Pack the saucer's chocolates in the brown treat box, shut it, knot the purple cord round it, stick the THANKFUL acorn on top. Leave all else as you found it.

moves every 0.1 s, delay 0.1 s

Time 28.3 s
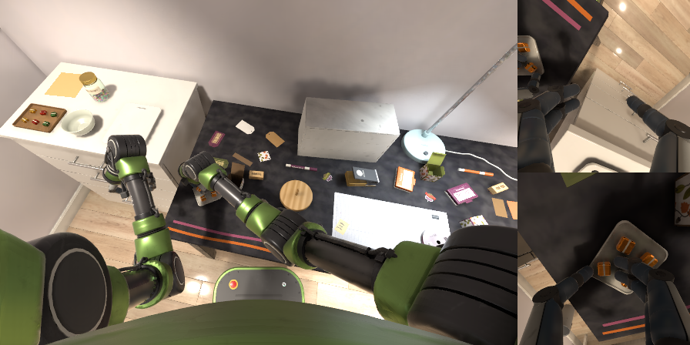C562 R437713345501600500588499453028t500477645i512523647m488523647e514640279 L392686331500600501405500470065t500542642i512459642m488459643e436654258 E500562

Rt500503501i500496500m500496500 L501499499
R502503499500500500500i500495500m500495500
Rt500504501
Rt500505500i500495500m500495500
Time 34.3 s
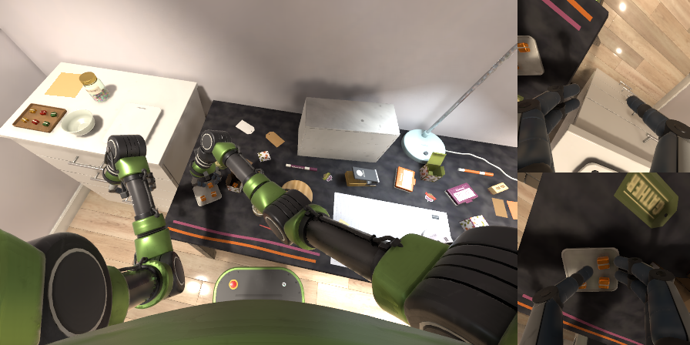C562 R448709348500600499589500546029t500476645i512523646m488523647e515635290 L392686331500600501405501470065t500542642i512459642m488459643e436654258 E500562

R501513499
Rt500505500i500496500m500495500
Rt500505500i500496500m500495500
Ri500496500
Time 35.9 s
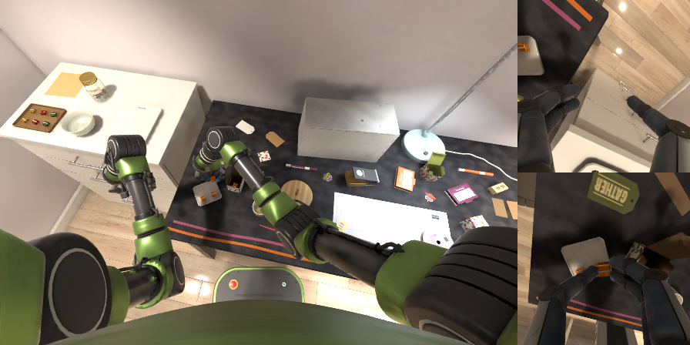C562 R454696347500600500598501521015t500484645i512516646m488516646e522642283 L392686331500600501405501470065t500542642i512459642m488459643e436654258 E500562

R531492494500533500500
R535496495500531500500
R541501498500526500500
R538504500500518499500
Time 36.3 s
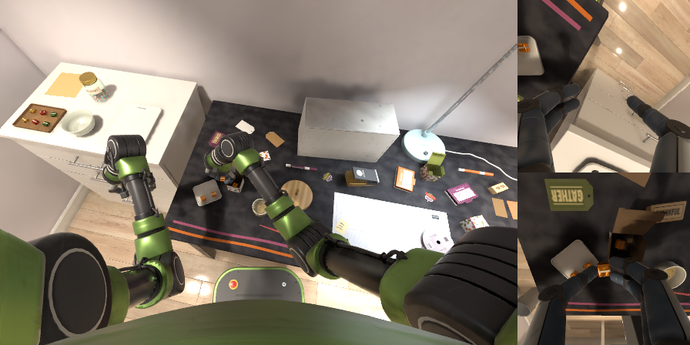C562 R464694346499600500599501484015t500484645i512516646m488516646e530648274 L392686331500600501405501470065t500542642i512459642m488459643e436654258 E500562

R526503500
hold
hold
R501500499500500500500
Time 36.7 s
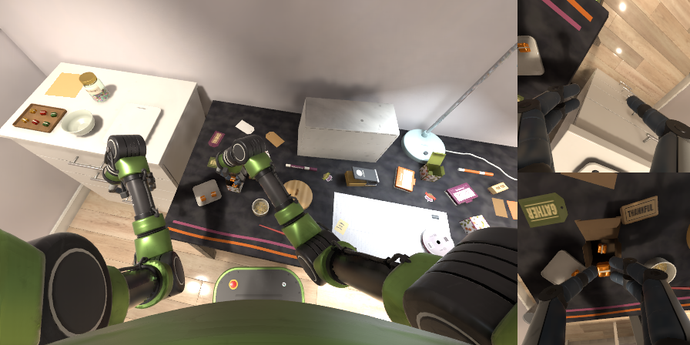C562 R472695346500600500596500473015t500484645i512516646m488516646e535650269 L392686332500600501405500470065t500542642i512459642m488459643e436654258 E500562

hold
hold
R501510500
R501519501500501500500t500504499i500497499m500496499
R501519500t500501500i500499500m500499500
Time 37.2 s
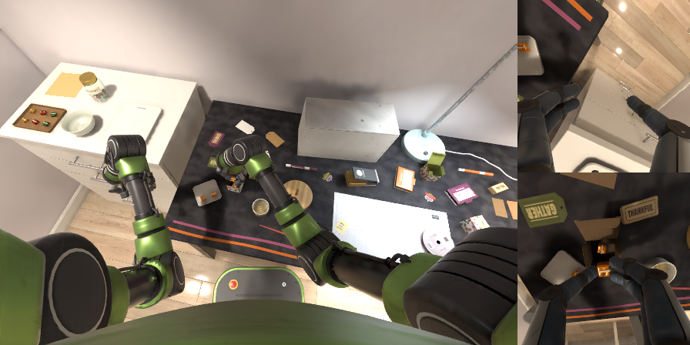C562 R472696346500600500596500473015t500484645i512516646m488516646e535651269 L392686331500600501405500470065t500542642i512459642m488459643e436654258 E500562

R500511500t500499500i500501500m500501500
Rt500498500i500502500m500502500
Rt500497500i500504500m500503500
Rt500497500m500503500
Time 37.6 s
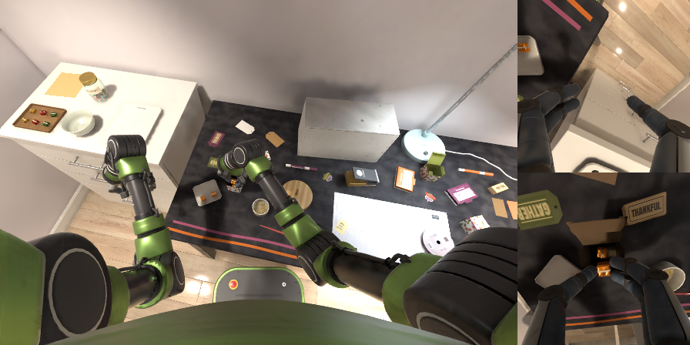C562 R472701346500600499596500472018t500482645i512517647m488517647e535651269 L392686331500600501405500470065t500542642i512459642m488459643e436654258 E500562

Rm500503500
Rt500498500i500502500
R500497499
R493486498t500499500
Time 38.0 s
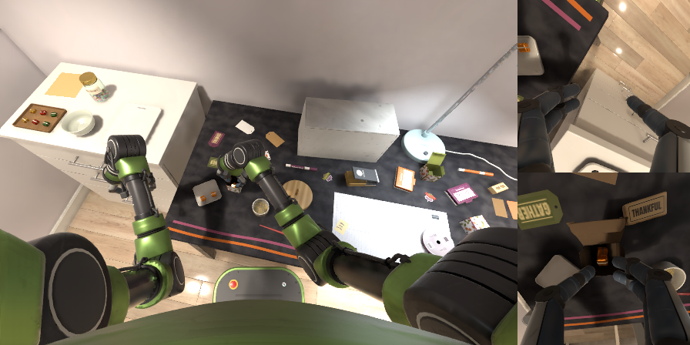C562 R472701346500600500596500472025t500479645i512521647m488521647e535651269 L392686331500600501405500470065t500542642i512459642m488459643e436654258 E500562

R483475496501499500500t500498500i500501500m500502500
R472476493501493500500i500501500
R465486490500485500500m500501500
R465497488500476500500
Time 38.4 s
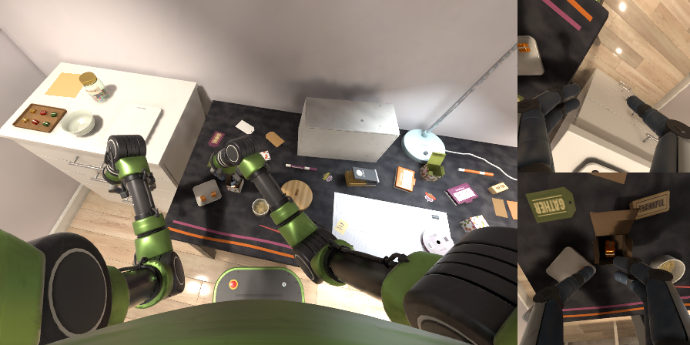C562 R466695345500600500597500475028t500477645i512522647m488522647e533650270 L392686331500600501405500470065t500542642i512459642m488459643e436654258 E500562

R469503486500470500500
R475506486500466501500
R478510487500466501500
R484519490500472501500
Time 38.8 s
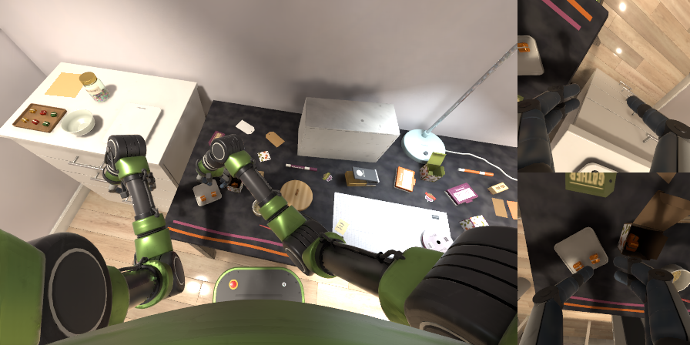C562 R456696341500600500600499509029t500477645i512522647m488522647e527647274 L392686331500600501405500470065t500542642i512459642m488459643e436654258 E500562

R488526492500479501500
R494522495
R498512497
R500504498500498500500
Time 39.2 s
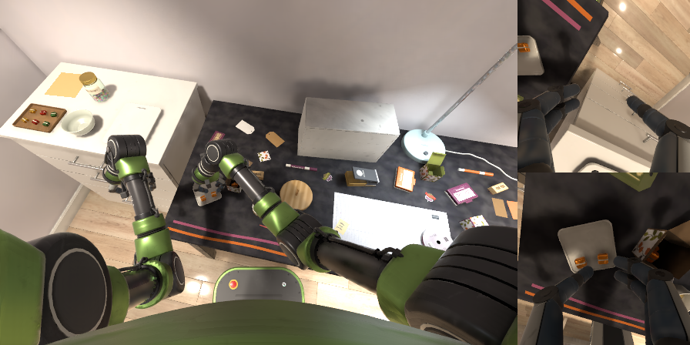C562 R452703339500600500595500532029t500477645i512522647m488522647e524645277 L392686331500600501405500470065t500542642i512459642m488459643e436654258 E500562

hold
hold
R501499500
R501505500500501500500
R501515500500503500500
